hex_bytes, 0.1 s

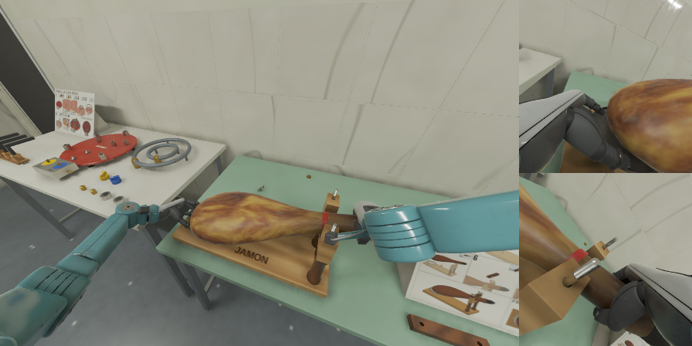R 257 397 267, 22 97 7, 32 -14 94, 18, tips 16 31 122, 23 68 124, 4 60 123. L -238 548 441, 84 49 -21, -24 1 -97, 56, tips 17 2 125, 15 -97 126, 7 -43 75. Base. Head 14 37. Camera 615, 0 60 80, 100 0 0

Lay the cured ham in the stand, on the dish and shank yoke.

800800800800800800F69800800800800800800800800800800800800800800800578800800800800800800800800800800800800800800
